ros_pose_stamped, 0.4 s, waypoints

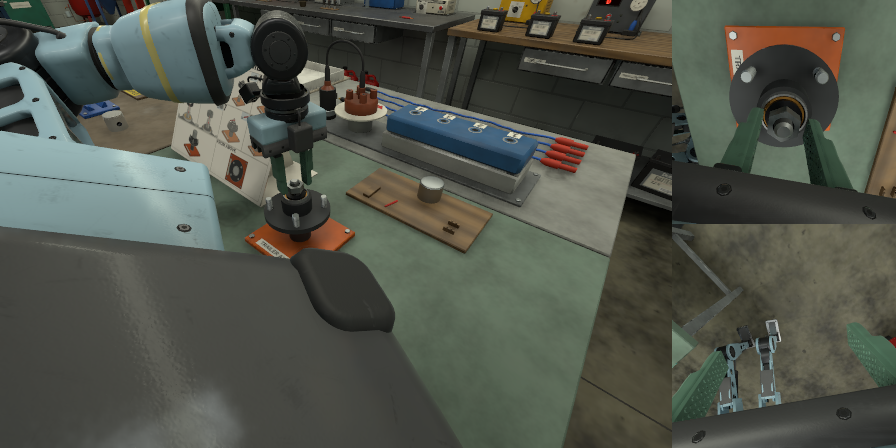R 444 -297 315, 0 0 -100, 0 -100 0, 110. L 270 513 140, 0 0 -100, 97 24 0, 38. Base. Head 67 42. Camera 166 77 437, 29 69 -67, 92 -39 0
right_pose: {position: {x: 0.4439, y: -0.2969, z: 0.3150}, orientation: {x: 1.000, y: 0.000, z: 0.000, w: 0.000}}
right_gripper: {position: 0.1100}
left_pose: {position: {x: 0.2703, y: 0.5128, z: 0.1404}, orientation: {x: 0.616, y: 0.788, z: -0.002, w: 0.000}}
left_gripper: {position: 0.0380}
base: {forward: 0.0000, left: 0.0000, turn_left: 0.000}
head: {pan: 1.173, tilt: 0.731}

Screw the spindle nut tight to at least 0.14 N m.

left_pose: {position: {x: 0.2703, y: 0.5129, z: 0.1405}, orientation: {x: 0.612, y: 0.791, z: -0.001, w: 0.001}}
left_gripper: {position: 0.0141}
base: {forward: -0.0002, left: -0.0002, turn_left: 0.000}
